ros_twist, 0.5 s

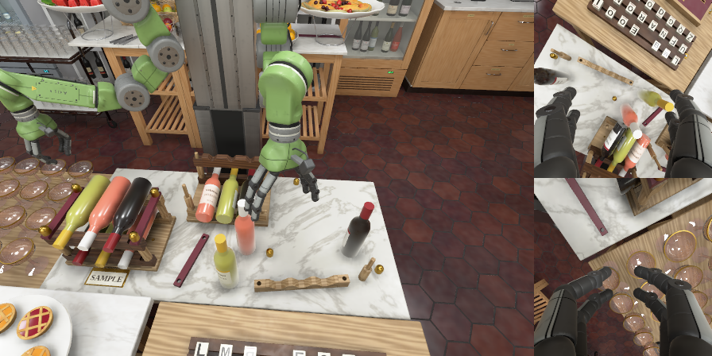R 264 -509 207, 0 0 -100, 91 -42 0, 31, tips 18 -23 146, 18 24 146, -18 23 147, -18 -23 146. L 515 242 345, 27 3 -96, 49 -86 11, 126, tips 18 74 147, 18 -74 147, -18 -74 147, -18 74 147. Base. Camera 886 233 809, -69 -5 -73, -7 100 0

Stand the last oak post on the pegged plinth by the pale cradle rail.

right_twist: {linear: {x: 0.000, y: 0.000, z: 0.000}, angular: {x: 0.00, y: 0.00, z: 0.00}}
right_gripper: {position: 0.031}
right_thumb: {thumb_x: 0.000, thumb_y: 0.000, thumb_z: 0.000}
right_index: {index_x: 0.000, index_y: 0.000, index_z: 0.000}
right_middle: {middle_x: 0.000, middle_y: 0.000, middle_z: 0.000}
right_ring: {ring_x: 0.000, ring_y: 0.000, ring_z: 0.000}
left_twist: {linear: {x: 0.008, y: 0.097, z: -0.076}, angular: {x: -0.09, y: 0.06, z: 0.61}}
left_gripper: {position: 0.097}
left_thumb: {thumb_x: 0.000, thumb_y: -0.032, thumb_z: 0.001}
left_index: {index_x: 0.000, index_y: 0.039, index_z: 0.001}
left_middle: {middle_x: 0.000, middle_y: 0.039, middle_z: 0.001}
left_ring: {ring_x: 0.000, ring_y: -0.039, ring_z: 0.001}
cmd_vel: {linear: {x: 0.000, y: 0.000}, angular: {z: 0.000}}
